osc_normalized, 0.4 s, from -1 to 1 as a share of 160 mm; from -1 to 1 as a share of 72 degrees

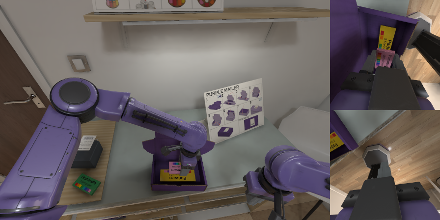R 338 -211 972, 0 0 -100, 0 -100 0, 0. L 419 16 920, -2 8 -100, -97 -23 0, 49. Base. Head 14 41. Camera 132 21 1467, 74 19 -65, 24 -97 0

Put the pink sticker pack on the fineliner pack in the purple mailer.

[0.000, 0.000, 0.000, 0.000, 0.000, 0.000, 1.00, -0.001, 0.001, -0.289, 0.000, 0.000, 0.000, 0.01, 0.000, 0.000, 0.000, 0.000, 0.000]
